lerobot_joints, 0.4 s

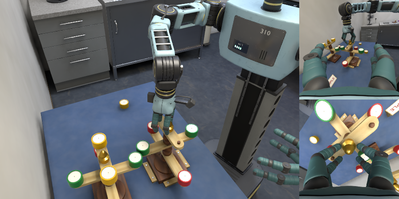R joints 99 9 -100 63 -79 86 -160, 556 -28 231, 1 0 -100, 85 53 1, 35, tips 18 -26 131, 19 26 131, -19 25 131, -19 -25 131. L joints 24 52 -4 82 136 -86 8, 498 278 331, 16 -99 -7, -98 -15 -13, 112, tips 19 66 131, 19 -66 131, -19 -66 131, -19 66 131. Torso joints 739. Base. Camera 955 352 808, -51 -57 -65, -74 67 -1
{"right_j1.pos": 98.8, "right_j2.pos": 9.4, "right_j3.pos": -99.7, "right_j4.pos": 62.9, "right_j5.pos": -79.2, "right_j6.pos": 86.2, "right_j7.pos": -159.5, "right_grip.pos": 31, "right_thumb_x.pos": 18.3, "right_thumb_y.pos": -25.6, "right_thumb_z.pos": 131.0, "right_index_x.pos": 18.6, "right_index_y.pos": 25.5, "right_index_z.pos": 131.3, "right_middle_x.pos": -18.6, "right_middle_y.pos": 25.5, "right_middle_z.pos": 130.7, "right_ring_x.pos": -18.6, "right_ring_y.pos": -25.0, "right_ring_z.pos": 131.0, "left_j1.pos": 23.8, "left_j2.pos": 51.9, "left_j3.pos": -3.9, "left_j4.pos": 81.8, "left_j5.pos": 135.6, "left_j6.pos": -86.4, "left_j7.pos": 8.2, "left_grip.pos": 100, "left_thumb_x.pos": 18.6, "left_thumb_y.pos": 66.1, "left_thumb_z.pos": 131.0, "left_index_x.pos": 18.6, "left_index_y.pos": -66.2, "left_index_z.pos": 131.0, "left_middle_x.pos": -18.6, "left_middle_y.pos": -66.2, "left_middle_z.pos": 131.0, "left_ring_x.pos": -18.6, "left_ring_y.pos": 66.1, "left_ring_z.pos": 131.0, "t1.pos": 739.5, "forward.pos": 0.0, "left.pos": 0.0, "turn_left.pos": 0.0}

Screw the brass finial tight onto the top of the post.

{"right_j1.pos": 98.7, "right_j2.pos": 9.3, "right_j3.pos": -99.7, "right_j4.pos": 62.7, "right_j5.pos": -79.3, "right_j6.pos": 86.2, "right_j7.pos": -161.5, "right_grip.pos": 29, "right_thumb_x.pos": 18.3, "right_thumb_y.pos": -23.1, "right_thumb_z.pos": 131.0, "right_index_x.pos": 18.6, "right_index_y.pos": 22.5, "right_index_z.pos": 131.4, "right_middle_x.pos": -18.6, "right_middle_y.pos": 23.1, "right_middle_z.pos": 130.6, "right_ring_x.pos": -18.6, "right_ring_y.pos": -22.6, "right_ring_z.pos": 131.1, "left_j1.pos": 23.9, "left_j2.pos": 51.9, "left_j3.pos": -3.9, "left_j4.pos": 81.8, "left_j5.pos": 135.6, "left_j6.pos": -86.5, "left_j7.pos": 8.2, "left_grip.pos": 100, "left_thumb_x.pos": 18.6, "left_thumb_y.pos": 66.1, "left_thumb_z.pos": 131.0, "left_index_x.pos": 18.6, "left_index_y.pos": -66.2, "left_index_z.pos": 131.0, "left_middle_x.pos": -18.6, "left_middle_y.pos": -66.2, "left_middle_z.pos": 131.0, "left_ring_x.pos": -18.6, "left_ring_y.pos": 66.2, "left_ring_z.pos": 131.0, "t1.pos": 739.5, "forward.pos": 0.0, "left.pos": 0.0, "turn_left.pos": 0.0}
